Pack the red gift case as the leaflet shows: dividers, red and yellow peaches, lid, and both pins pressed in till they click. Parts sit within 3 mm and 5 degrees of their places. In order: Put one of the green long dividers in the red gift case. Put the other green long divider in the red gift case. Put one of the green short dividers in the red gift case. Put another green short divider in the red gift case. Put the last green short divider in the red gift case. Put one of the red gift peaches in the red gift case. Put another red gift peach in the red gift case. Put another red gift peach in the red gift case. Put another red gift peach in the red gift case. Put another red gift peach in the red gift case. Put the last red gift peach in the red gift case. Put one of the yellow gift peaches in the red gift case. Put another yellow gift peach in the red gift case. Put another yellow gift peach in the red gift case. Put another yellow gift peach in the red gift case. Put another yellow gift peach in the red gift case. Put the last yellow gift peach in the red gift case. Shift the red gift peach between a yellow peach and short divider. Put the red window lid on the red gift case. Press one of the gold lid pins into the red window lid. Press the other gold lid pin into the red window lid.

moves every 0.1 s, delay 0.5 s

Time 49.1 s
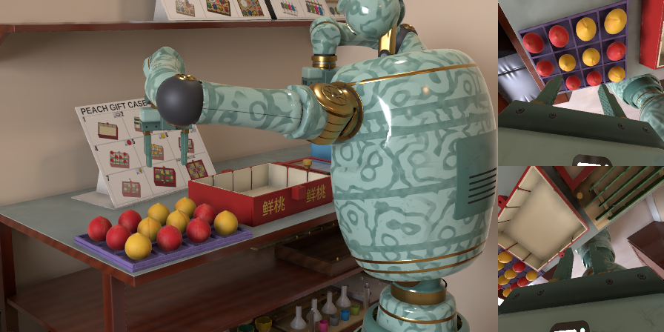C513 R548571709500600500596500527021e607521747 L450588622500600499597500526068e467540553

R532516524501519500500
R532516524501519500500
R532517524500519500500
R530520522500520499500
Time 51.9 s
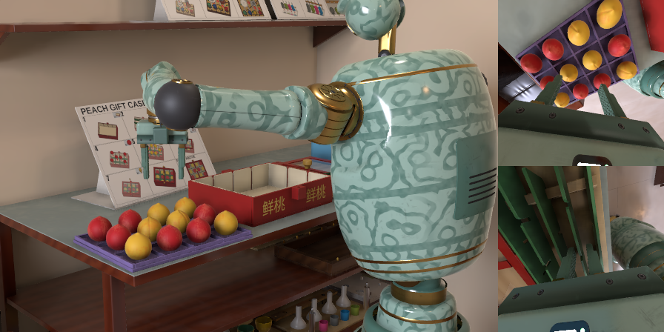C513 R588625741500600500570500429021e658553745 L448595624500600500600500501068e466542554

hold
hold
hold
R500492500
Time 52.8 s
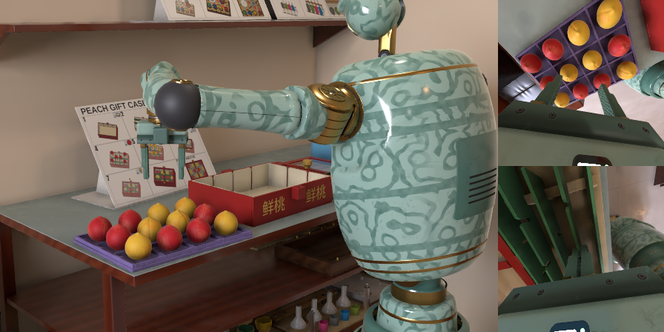C513 R588625740500600500570500429003e658553745 L448595624500600500600500501068e466542554

R490464493e488484506
R479464487e476482512
R467478478500499499500e460484518
R459493473
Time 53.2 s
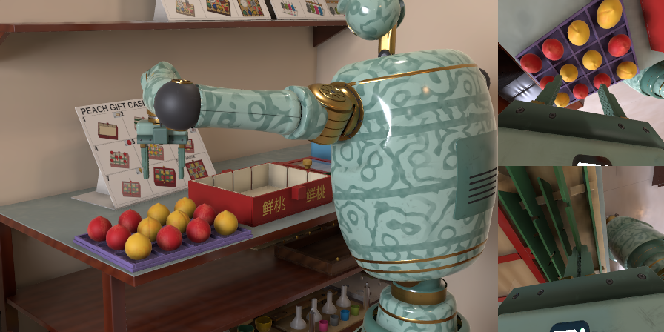C513 R588615741500600501570501429003e660551744 L448595624500600500600500501068e466542554

R455503470
R453505470
R453504469
R453504469
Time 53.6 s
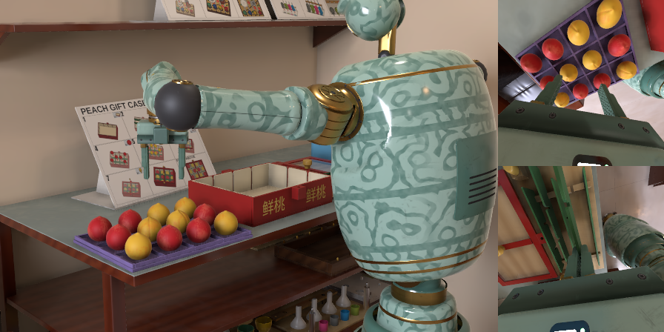C513 R586602739500600501570501429003e656545746 L448595624500600500600500501068e466543554

R453504469
R453504469499499502500
R453504470
R453504470
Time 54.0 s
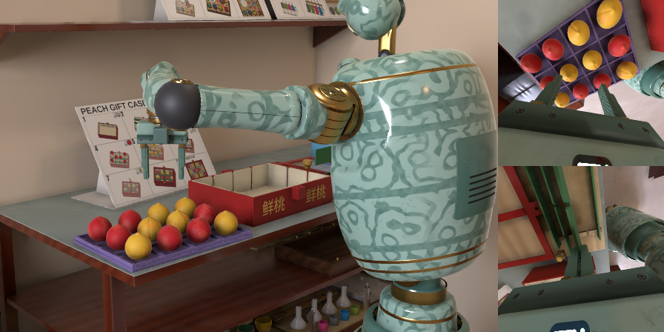C513 R566599727501600501571500429003e632541753 L448595624500600500600500501068e466542554

R454504470
R453505469
R454505470
R456504472
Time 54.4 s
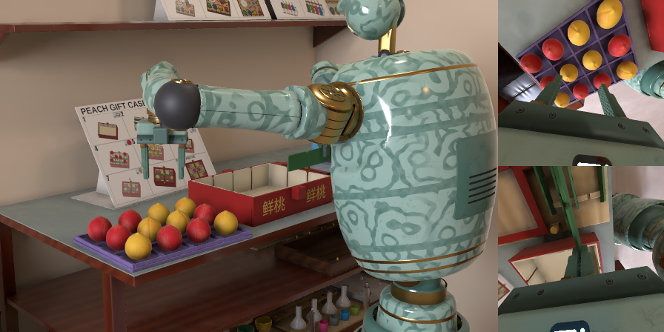C513 R547601714501600501571500430003e607541753 L448595624500600500600500501068e466542554

R467503479
R478502485500499501500
R489501493
hold
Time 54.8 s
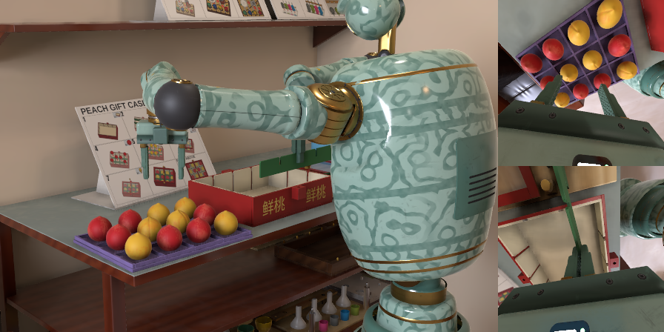C513 R528602702501600500571500430003e584542746 L448595624500600500600500501068e466542554

hold
hold
R499501501499500501500
R498503501498500502500
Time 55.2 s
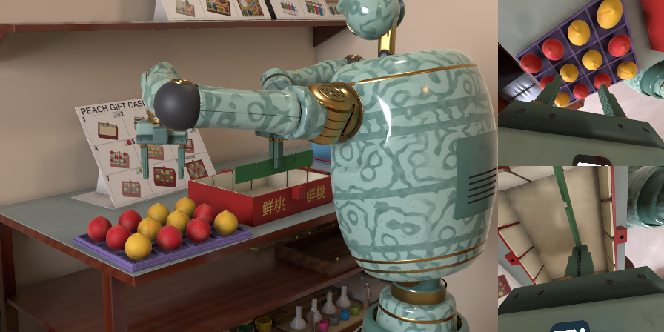C513 R514604692501600501572500430003e570543736 L448595624500600500600500501068e466542554

R498505502498501502500
R499507501498501502500
R500508501499500502500
R501508500499500502500
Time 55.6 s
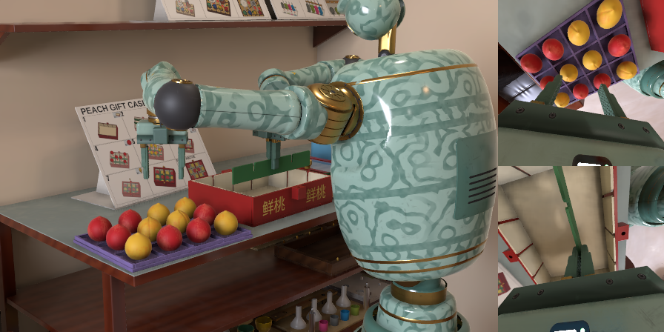C513 R513604692500600500572500431003e569543736 L448595624500600500600500501068e466542554

R501506501
R502504501501500499500
R502503501502500498500
R501504500503500497500
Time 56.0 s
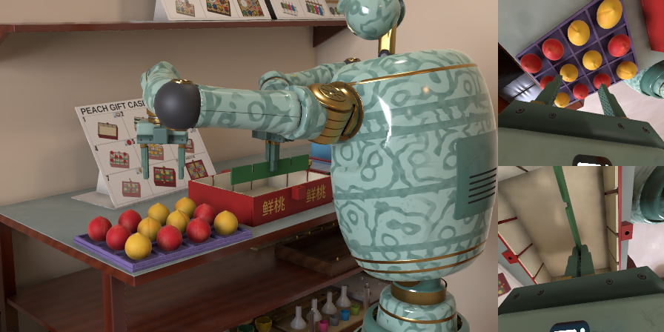C513 R512606693498600498571500430003e570546737 L448595624500600500600500501068e466542554

R500505500
R500506499
R500510499501500500500
R500515499
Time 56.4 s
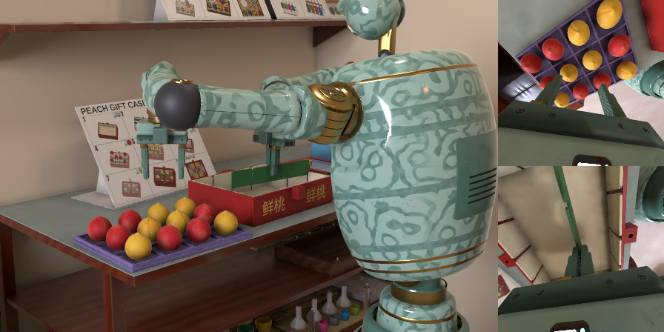C513 R512609693496600497571501430003e571548738 L448595624500600500600500501068e466542554

R500519499
R501521500
R500520500
R501519500
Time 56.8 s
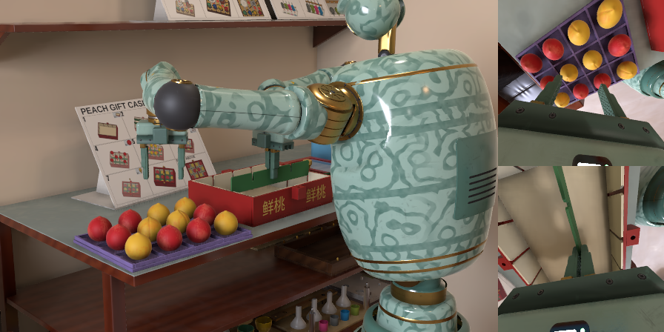C513 R512611693499600500571500430003e569548736 L448595624500600500600500501068e466542554

R500514499
R501510500
hold
R501501500
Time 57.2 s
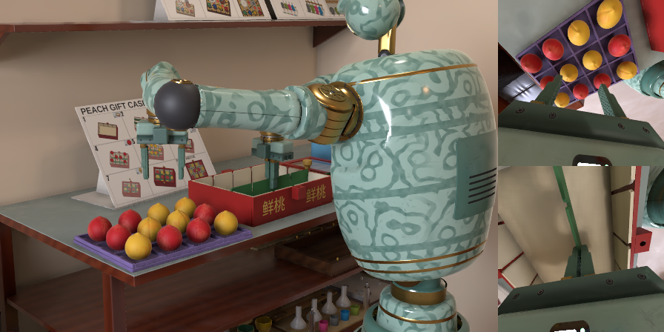C513 R512618693500600501572501430003e568552736 L448595624500600500600500501068e466542554

hold
hold
R500500499499500500513
hold
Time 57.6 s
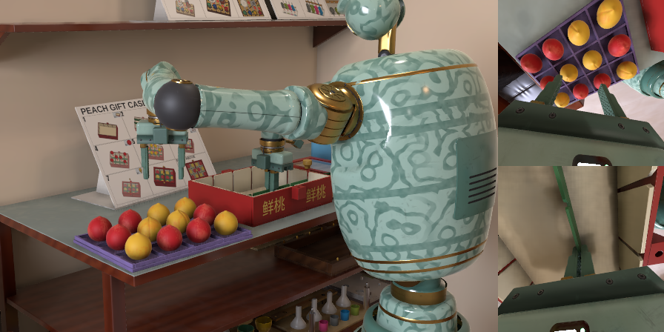C513 R512625693500600501572501430003e568556735 L448595624500600500600500501068e466542554

hold
hold
R501495500
R501488500501500500500
R501475500
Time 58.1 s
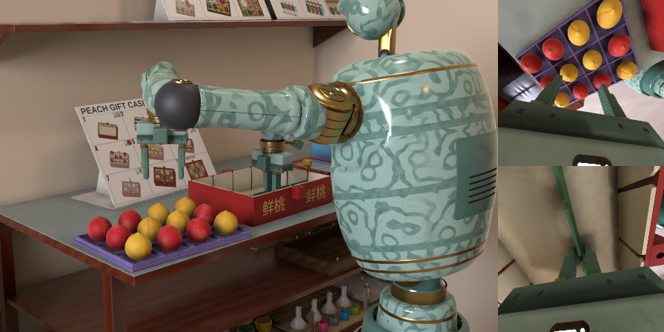C513 R512625693500600500572500430016e568556735 L448595624500600500600500501068e466542554

R500461500
R504454504500500500505
R511454511
R522466519
R532484528
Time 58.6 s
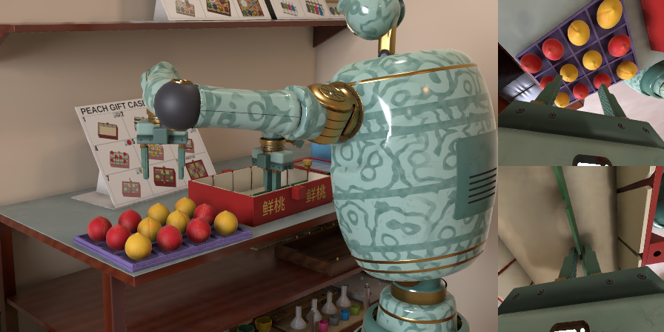C513 R512624693500600500572500430016e568555736 L448595624500600500600500501068e466542554

R538498534
R541504537500501499500
R542506536
R541506535
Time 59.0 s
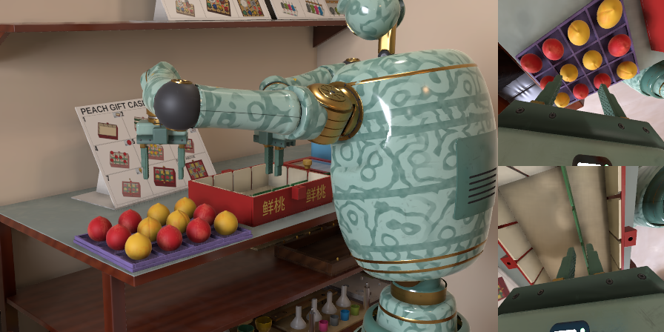C513 R514606695499600501572501430021e571544738 L448595624500600500600500501068e466542554

R541506536
R541505537
R541506536
R541506536500501499500
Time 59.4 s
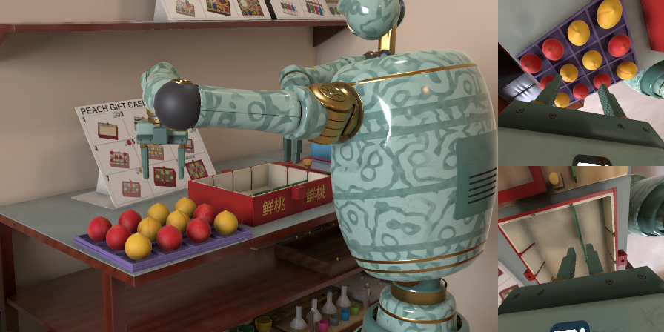C513 R528603708499600501571501430021e588541747 L448595624500600500600500501068e466542554

R542506536
R541505536
R540505536
R539506535
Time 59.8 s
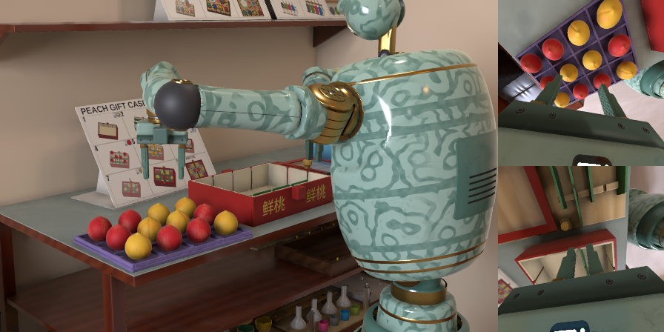C513 R545605722499600501571501430021e610542753 L448595624500600500600500501068e466542554

R534505530
R525503521
R515502512
R506501505
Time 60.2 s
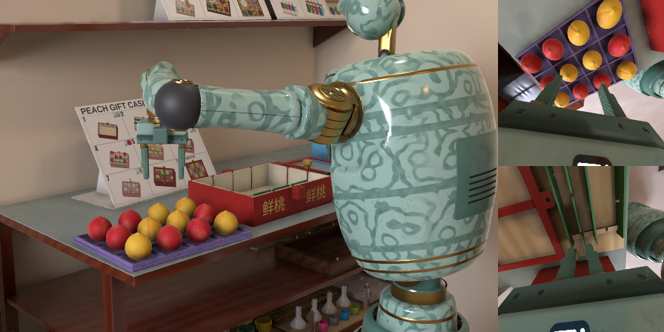C513 R559607735499600500571501429021e632544753 L448595624500600500600500501068e466542554

hold
hold
hold
R500507500
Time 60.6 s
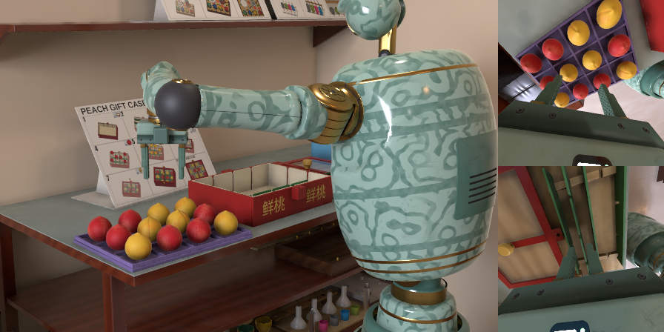C513 R574609749499600500570500429021e647546750 L448595624500600500600500501068e466542554

R500515500
R501522499
R501525499
R500524499
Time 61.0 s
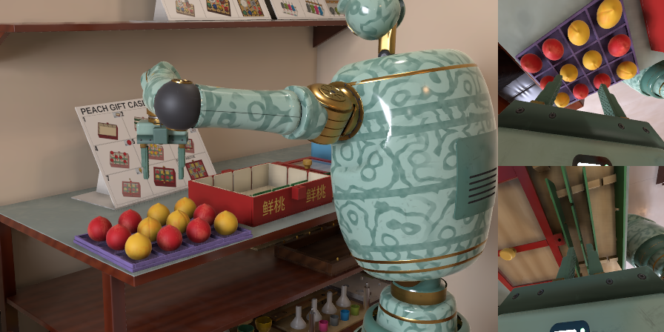C513 R576609751500600500571500429021e648546749 L448595624500600500600500501068e466542554

R500522500500500500500
R500516500
R500511499
hold
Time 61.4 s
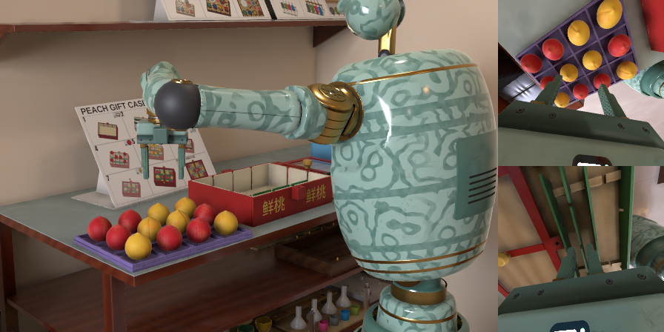C513 R577616751500600500570500429021e647548750 L448595624500600500600500501068e466542554

R501501500
hold
R500500500500500500479
hold
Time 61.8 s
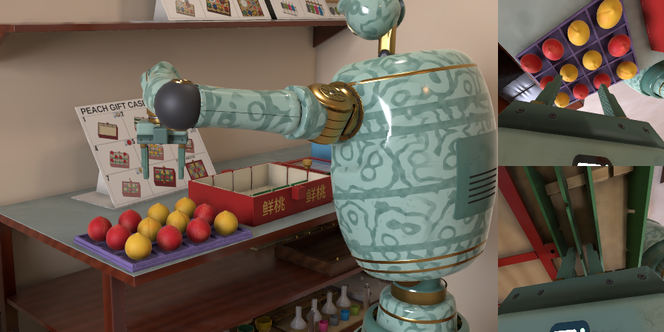C513 R576624751501600500570500429021e646551750 L448595624500600500600500501068e466542554

hold
hold
hold
hold
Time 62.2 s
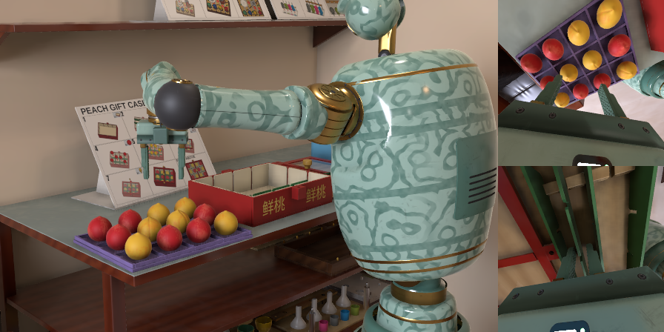C513 R577625751501600500570500429021e646551750 L448595624500600500600500501068e466542554

R500492500
R501483500
R501473500
R500468499
R500465499
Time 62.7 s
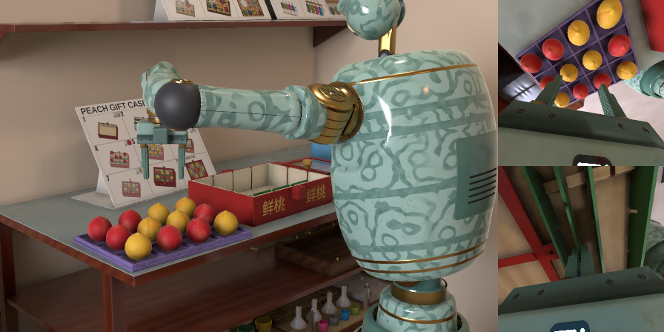C513 R576625751501600500570500429003e645551750 L448595624500600500600500501068e466542554

R498464499
R490462495
R479464488
R467478481e464484509
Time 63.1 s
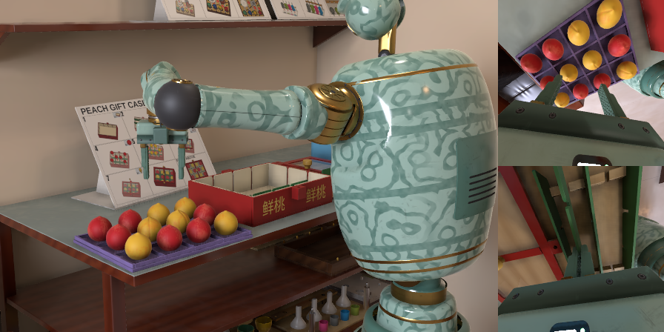C513 R576617751500600500570500429003e647550750 L448595624500600500600500501068e466542554

R458493475e453488510
R453502473
R452504472
R452503472500499501500
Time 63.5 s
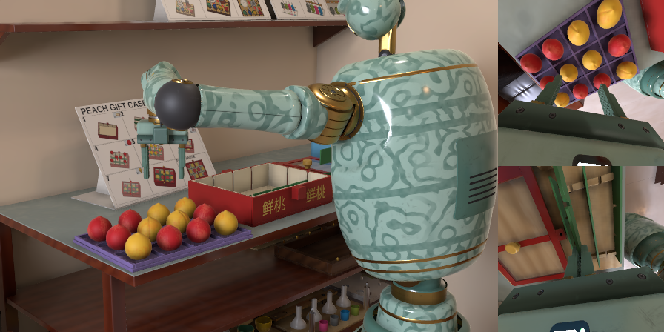C513 R575604750500600500570500429003e647545750 L448595624500600500600500501068e466542554

R452503471
R452504472
R452504472
R452504472
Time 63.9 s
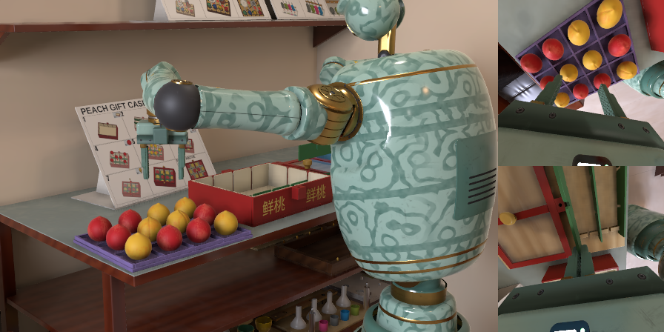C513 R559599741501600500570499429003e629540753 L448595624500600500600500501068e466543554

R452504472
R452503473
R452503473
R453503473500499501500
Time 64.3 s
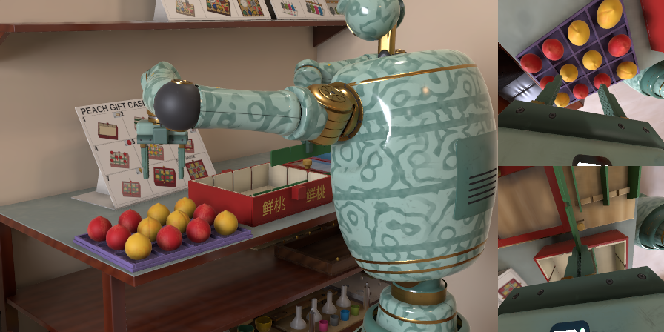C513 R539600729502600501571499430003e606540753 L448595624500600500600500501068e466543554

R456504474
R466503480
R478502488
R489501495
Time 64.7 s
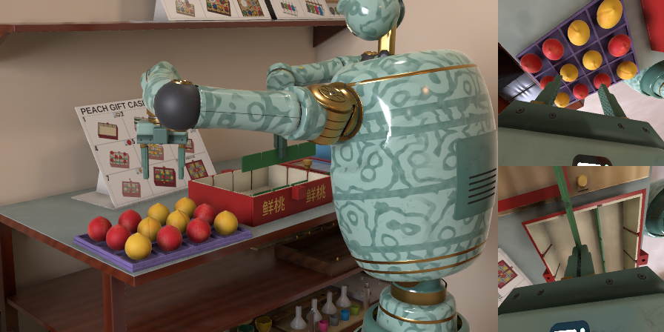C513 R516602716502600500571499429003e584541745 L448595624500600500600500501068e466543554

hold
hold
hold
R500501499499500501500
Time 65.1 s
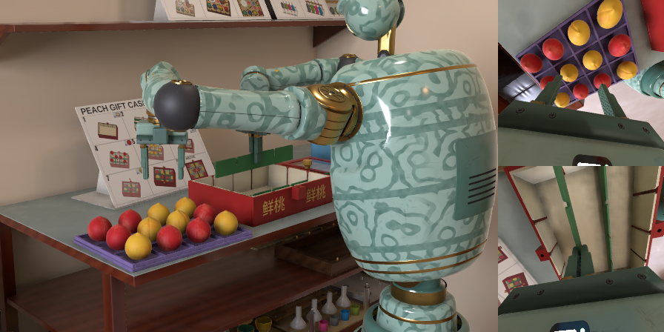C513 R500603707502600500571499430003e567542734 L448595624500600500600500501068e466543554

R500504498498500502500
R500506499498500503500
R500507499498500502500
R500508499498500502500
R500508500
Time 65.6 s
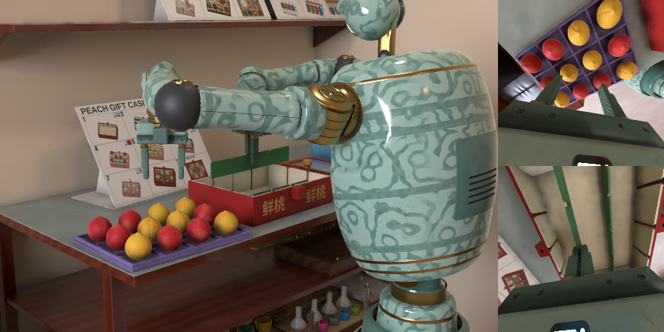C513 R499603706501600500572500430003e565543732 L448595624500600500600500501068e466543554

R502506501
R502504501501500499500
R501503501502500498500
R500504500503500498500
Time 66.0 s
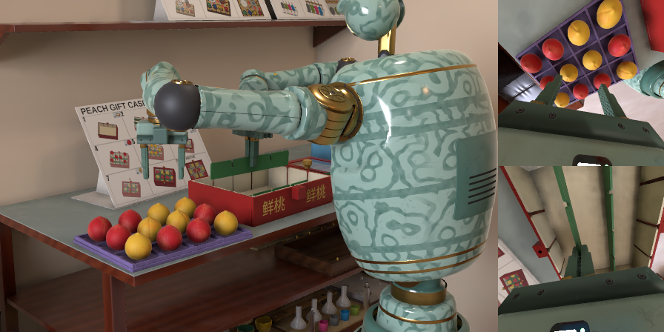C513 R498605706498600498572500430003e566545733 L448595624500600500600500501068e466543554

R500505499502500498500
R500506499501500499500
R500510499
R501515499
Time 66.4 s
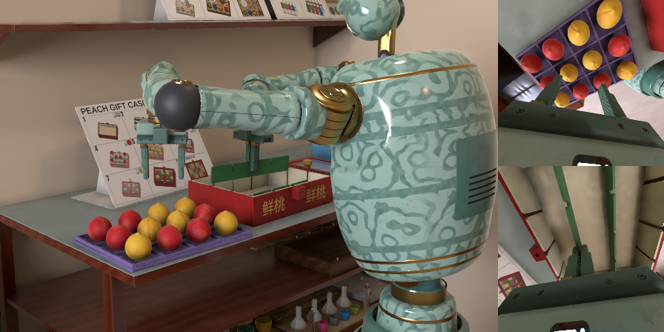C513 R499609706497600497572500430003e567547734 L448595624500600500600500501068e466543554

R501519500
R501521500
R500521499
R500519499
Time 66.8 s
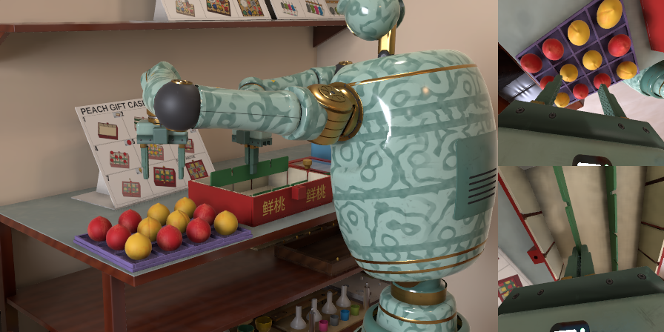C513 R498611706500600500572500430003e565547732 L448595624500600500600500501068e466543554

R500514500
R501510500
hold
hold
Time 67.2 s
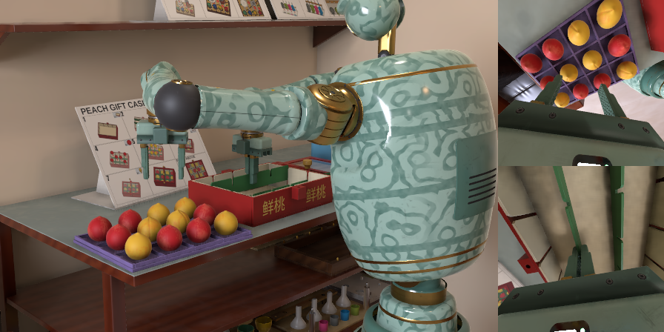C513 R498617706500600500572500430003e565552732 L448595624500600500600500501068e466543554

hold
R500500499500500500513
hold
R500500500
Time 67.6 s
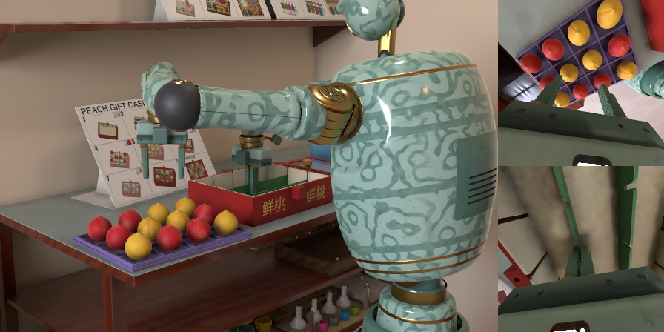C513 R498625706500600500572500430003e564556732 L448595624500600500600500501068e466543554

hold
R501498500
R501491500
R501482500
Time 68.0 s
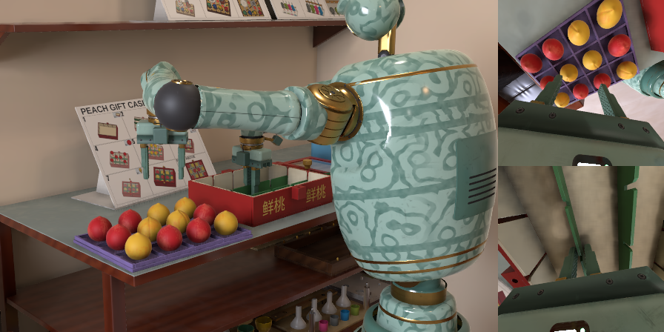C513 R498625706500600501572500430016e564556732 L448595624500600500600500501068e466543554

R500468500
R502457500500500500508
R510452503
R521458506
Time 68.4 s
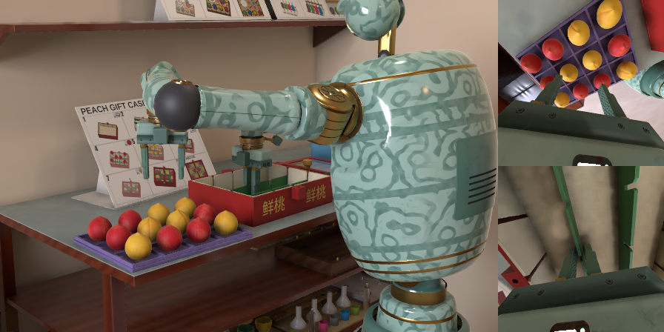C513 R498625706500600500572500430016e564556732 L448595624500600500600500501068e466543554

R536474511
R547491514e538496527
R553502516
R553504516500501499500
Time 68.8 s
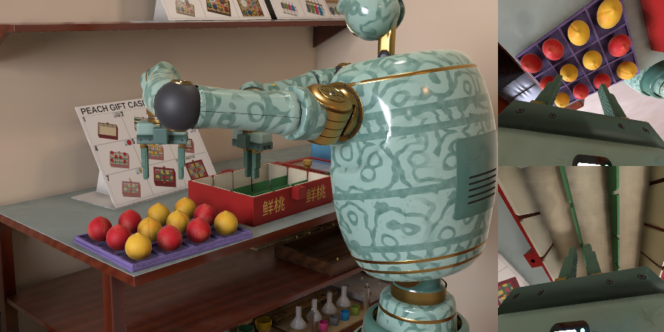C513 R499611706500600500572501430016e565548732 L448595624500600500600500501068e466543554

R553505516
R554505516
R555505516
R555505516
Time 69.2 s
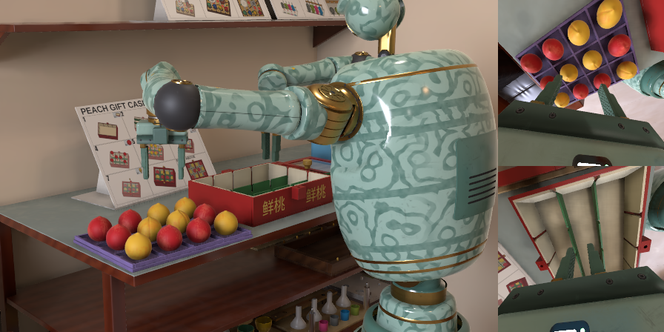C513 R512602710499600501572501430024e577541741 L448595624500600500600500501068e466543554

R554505516
R554505516
R553505516500501499500
R554505516
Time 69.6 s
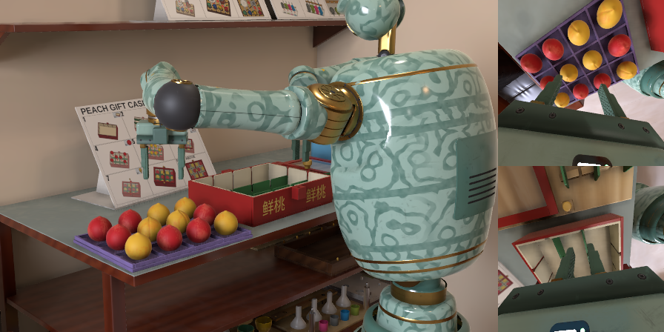C513 R536604717499600501571501430024e596542751 L448595624500600500600500501068e466542554

R554505516
R553505516
R553505516
R549504514
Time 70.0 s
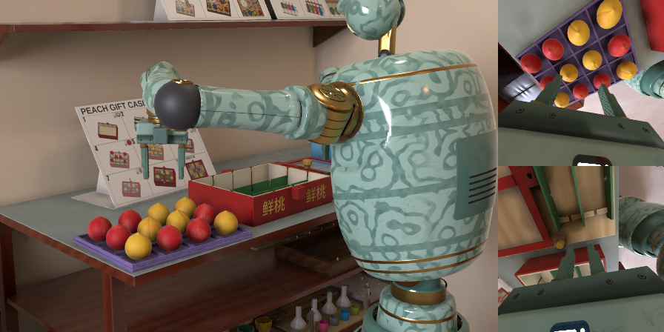C513 R555605723499600501571501430024e620543754 L448595624500600500600500501068e466542554

R538503511
R526503507
R513502504
hold
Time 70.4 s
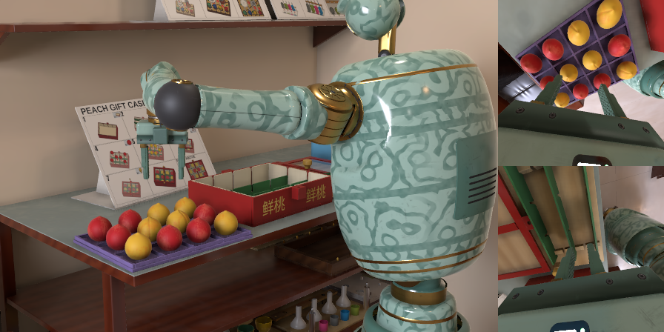C513 R579608731499600500571501429024e646546750 L448595624500600500600500501068e466542554

R501500500500501499500
hold
hold
R501508500
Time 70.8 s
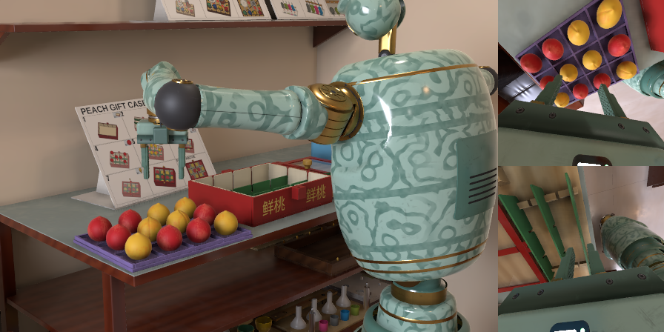C513 R593609735499600500571501429024e665550741 L448595624500600500600500501068e466542554

R501516500
R501523500
R500525500
R500525499
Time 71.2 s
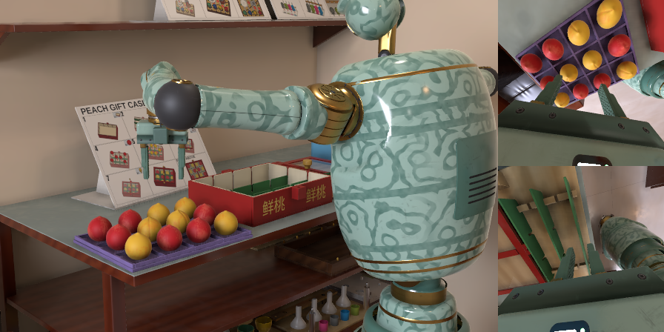C513 R594609735500600500570500429024e665551740 L448595624500600500600500501068e466542554

R500522499
R501516500
R501510500
R500505500
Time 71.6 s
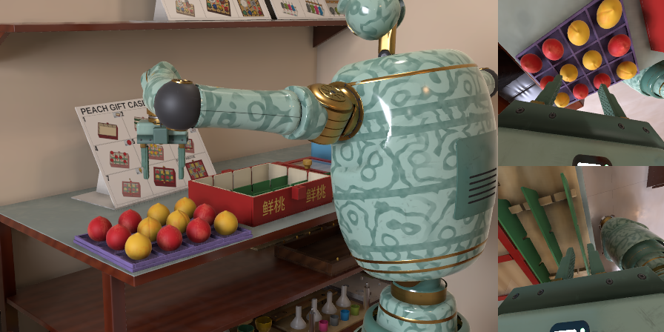C513 R594616735501600500570500429024e665552740 L448595624500600500600500501068e466542554

R500501499
hold
R501499500500500500476
hold
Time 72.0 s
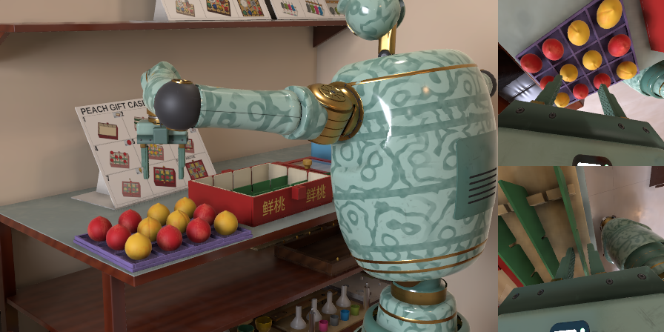C513 R594624735501600500570500429024e664553741 L448595624500600500600500501068e466542554

R500500500
hold
hold
hold
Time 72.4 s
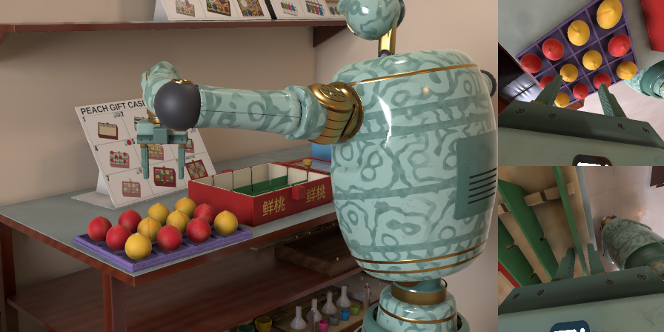C513 R594625735500600500570500429024e664553741 L448595624500600500600500501068e466542554

R500492500
R501483500
R501473500
R501468500
R500465500
